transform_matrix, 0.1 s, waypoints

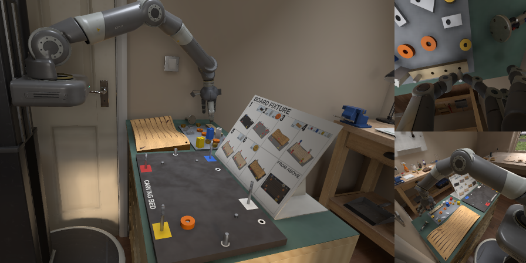R 775 211 75, 18 0 -98, 26 96 5, 10, tips 0 -18 176, 30 108 169, 0 15 178, -30 108 169. Base. Camera 257 -969 407, 34 89 -32, 94 -32 9
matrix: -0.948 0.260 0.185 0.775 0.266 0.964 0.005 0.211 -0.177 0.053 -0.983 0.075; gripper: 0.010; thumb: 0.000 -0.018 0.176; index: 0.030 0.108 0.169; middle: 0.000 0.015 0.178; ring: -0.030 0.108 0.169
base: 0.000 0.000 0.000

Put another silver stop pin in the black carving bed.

matrix: -0.945 0.273 0.180 0.766 0.278 0.961 0.002 0.200 -0.172 0.052 -0.984 0.140; gripper: 0.000; thumb: 0.000 -0.013 0.174; index: 0.030 0.105 0.171; middle: 0.000 0.008 0.175; ring: -0.030 0.105 0.171
